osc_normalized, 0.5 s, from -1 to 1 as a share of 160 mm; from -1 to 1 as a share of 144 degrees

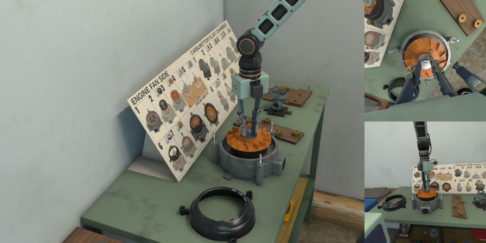R 472 -138 140, 0 -1 -100, -69 -73 0, 29. Base. Camera 139 925 807, 41 -76 -50, -90 -44 -6

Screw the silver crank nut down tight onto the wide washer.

[0.000, 0.000, 0.000, 0.000, 0.000, 0.001, 1.00, 0.000, 0.000, 0.000]
